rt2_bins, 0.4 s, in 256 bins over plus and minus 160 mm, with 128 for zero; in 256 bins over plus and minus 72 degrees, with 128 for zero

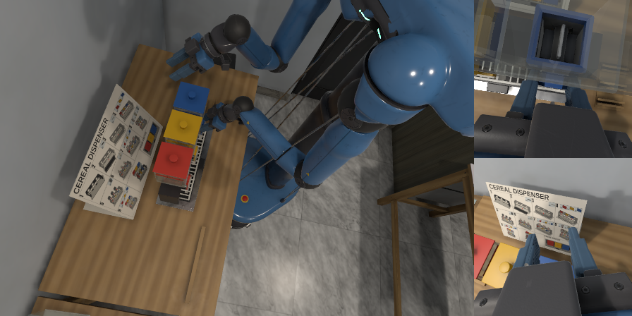R 481 -49 456, 77 16 -62, 21 -98 0, 42. L 372 -26 157, 55 -11 -83, -23 -97 -2, 40. Base. Camera 450 506 1179, -19 -35 -92, -98 6 18

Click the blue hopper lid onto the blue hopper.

0 128 128 128 128 128 128 140 128 128 128 128 128 128 105 128 128 128
